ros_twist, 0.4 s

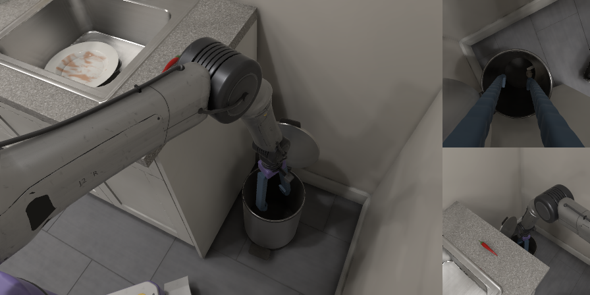R 421 -674 308, 5 -9 -99, -26 96 -10, 85. Camera -111 -397 1525, 56 -10 -82, -29 -95 -8

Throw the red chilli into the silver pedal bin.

twist: {linear: {x: -0.007, y: 0.019, z: 0.208}, angular: {x: 0.02, y: 0.00, z: -0.07}}
gripper: {position: 0.081}
